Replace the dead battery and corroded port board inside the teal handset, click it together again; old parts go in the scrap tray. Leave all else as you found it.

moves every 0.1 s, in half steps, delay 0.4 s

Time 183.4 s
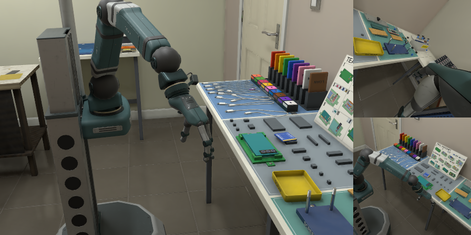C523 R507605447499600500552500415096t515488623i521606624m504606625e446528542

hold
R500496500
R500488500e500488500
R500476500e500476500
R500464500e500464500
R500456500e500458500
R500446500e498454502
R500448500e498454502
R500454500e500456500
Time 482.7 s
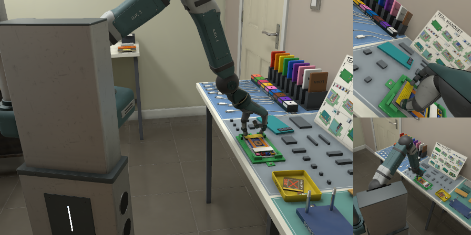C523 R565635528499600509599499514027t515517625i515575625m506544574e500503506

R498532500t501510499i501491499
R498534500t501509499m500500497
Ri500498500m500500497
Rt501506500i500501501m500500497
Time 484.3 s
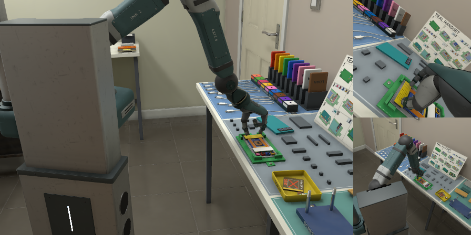C523 R564633527501599510599497512021t515521624i515571625m506544571e500502505

hold
Rt500496501i500505501m500500504
Rt500487502i501515502m499502520
Rt500476501i501525501m497522542
Rt501473498i505526498m498555546
Rt501480496i505518497m499554530
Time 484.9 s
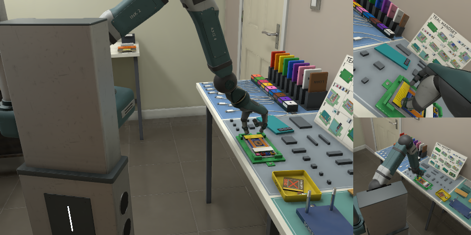C523 R564632526503599511599496512023t515520624i515573625m506544574e499501505

Rt500489497m500538510
Rm500519500
Rt500498500
hold
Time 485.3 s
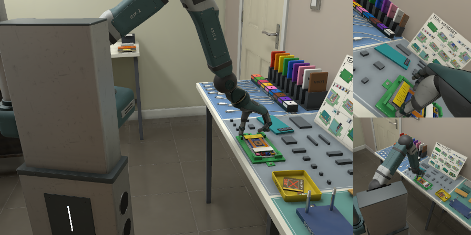C523 R564632526503599511599496512078t515495625i518601626m503576623e499501505

hold
R508498509t500505501i500495501m500496499
R518498519500498500500t500506501
R528500532500496502500t500506501i500494501m500495500
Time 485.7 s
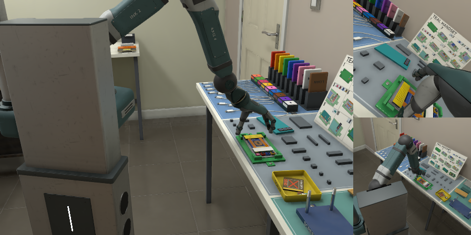C523 R564632526503599511599496512096t515487623i521606624m504605626e499501505

R538500542500494502500t500504501m500499500
R548496555500492502500t500509503i500494502m500497501
R556496563500492502500t500501501i500499500m500498500
R560496567500492502500t500507502i500495501m500496501
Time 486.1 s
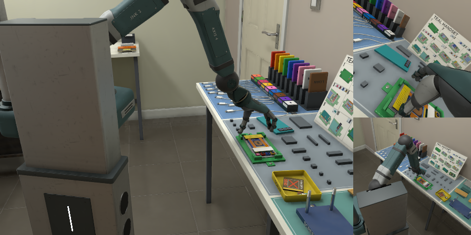C523 R567632529502599511599496513095t515491624i521601625m504602625e500502506

R561498569500492502500t500512502i500491501m500494500
R559498569500494502500t500516502i500489501m500494500
R556498567502494502500t500493499i500504499m500501500
R548500557502496500500t500495499i500503499m500501500
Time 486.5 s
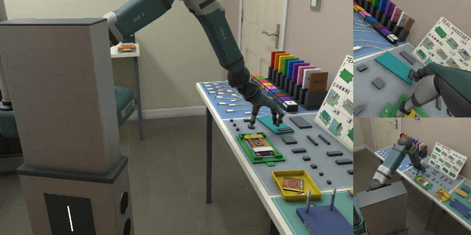C523 R577632540500599511598498518085t515498626i521596626m504599625e502507510

R538506544500496500500t500487497i501510498m500504500
R523514526
R510518510
R502514502i500502500
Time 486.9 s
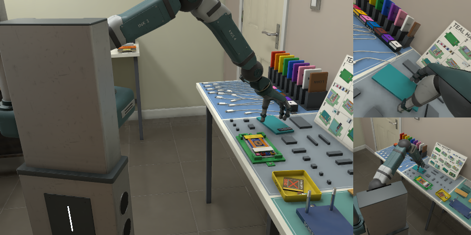C523 R589631554497599511597500522073t515505627i521591627m504595626e505515516

hold
hold
hold
R498512500
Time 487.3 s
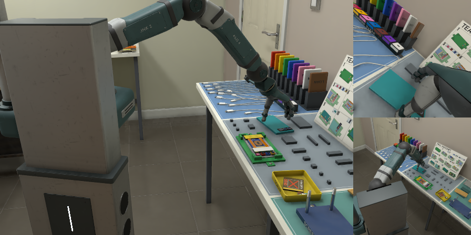C523 R593634559497599511597501524086t515496625i521598625m504598626e507522518

R498524498
R498530498
R500522500
R500514500
hold
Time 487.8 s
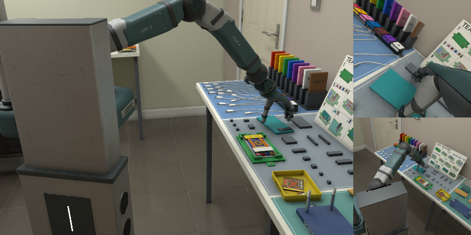C523 R593636559497599511597500524087t515496625i521598626m504598626e508523518

R500502500
Rt500504500i500496500m500495500
hold
Rt500504500i500496500
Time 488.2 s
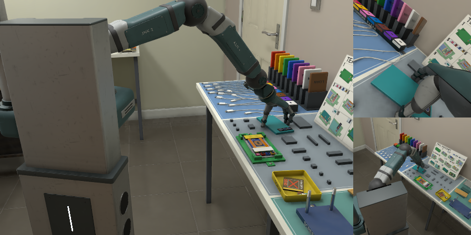C523 R593640559497599511597500524087t515496625i521598626m504598625e509526519

Rt500504500i500496500m500495500
Rt500504500i500496500m500495500
Rt500504500i500496500m500495500
Rt500504500i500496500m500495500
Rt499500500i500501500m500499500
Rt500509500i500495500m500497500
